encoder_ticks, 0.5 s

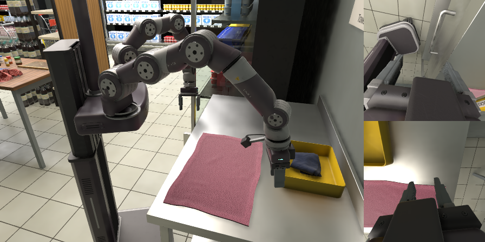R joints 31 64 -9 78 4 39 -20, 537 -462 1004, 15 -4 -99, -25 -97 0, 44. L joints 27 46 28 93 33 26 7, 382 292 901, -4 -29 -96, 91 -42 8, 94. Torso joints 829. Base. Camera 175 -1013 1533, 11 87 -48, 99 -13 -2
2401,2772,1949,2933,2099,2487,1822,44,2355,2571,2370,3108,2418,2345,2123,94,829,0,0,2048

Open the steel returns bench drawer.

2401,2772,1950,2933,2099,2487,1822,44,2421,2814,2395,2865,2554,2402,1946,94,829,0,0,2048
